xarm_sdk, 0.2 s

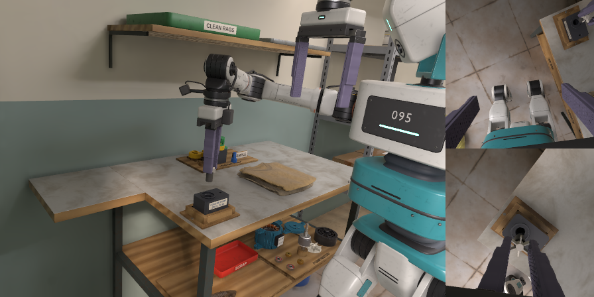R 497 -266 149, 0 0 -100, -71 -70 0, 27. L 369 -51 371, 0 0 -100, 0 -100 0, 128. Base. Camera 862 453 431, -47 -84 -27, -88 46 9
right.set_servo_cartesian([497.2, -266.2, 149.0, 180.0, -0.4, -45.4])
right.set_gripper_position(176)
left.set_servo_cartesian([369.2, -50.5, 371.3, 180.0, 0.0, 0.0])
left.set_gripper_position(850)
base.move(0.0, 0.0, 0.0)

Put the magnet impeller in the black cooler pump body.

right.set_servo_cartesian([496.6, -267.0, 127.0, 180.0, -0.4, -45.5])
right.set_gripper_position(0)
left.set_servo_cartesian([369.2, -50.6, 371.3, 180.0, 0.0, 0.0])
